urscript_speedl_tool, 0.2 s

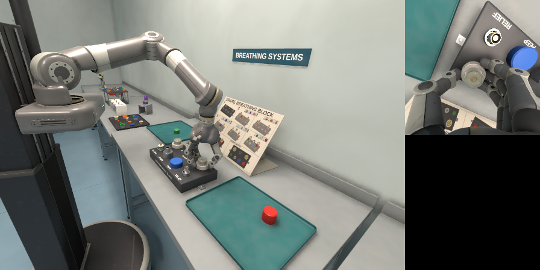R 18 412 684, -3 100 1, -90 -3 44, 52, tips 0 -36 176, 30 24 176, 0 39 179, -30 26 176. Base. Camera 487, 2 39 92, 100 -4 0

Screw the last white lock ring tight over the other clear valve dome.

speedl(in_tool([0.000, 0.000, 0.000, 0.00, 0.00, 0.00]), a=5)
rq_move(160)
set_thumb([0.000, -0.015, 0.000])
set_index([0.000, 0.015, 0.000])
set_middle([0.000, 0.015, -0.001])
set_ring([0.000, 0.015, 0.000])
set_base([0.000, 0.000, 0.00])
